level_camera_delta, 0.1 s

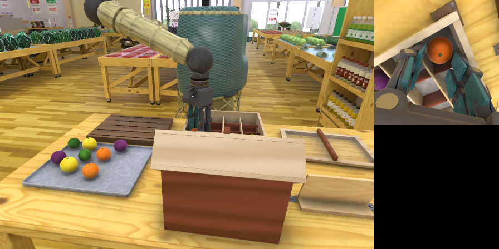R 41 355 747, 0 100 0, -59 0 81, 43. Base. Camera 423, 0 42 91, 100 0 0

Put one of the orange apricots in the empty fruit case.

R500498500500500500511 B500500500
